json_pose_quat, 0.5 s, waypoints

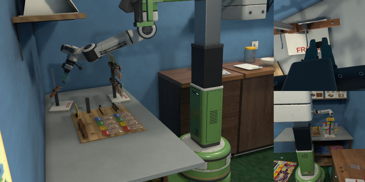R 834 -471 995, 46 -8 -88, -23 -97 -2, 13. Base. Camera 899 1550 1459, -29 -91 -29, -95 31 -6
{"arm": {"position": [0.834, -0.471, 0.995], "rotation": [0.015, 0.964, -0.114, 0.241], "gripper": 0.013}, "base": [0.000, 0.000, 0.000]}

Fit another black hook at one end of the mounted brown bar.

{"arm": {"position": [0.872, -0.516, 0.982], "rotation": [0.039, 0.942, -0.133, 0.305], "gripper": 0.008}}
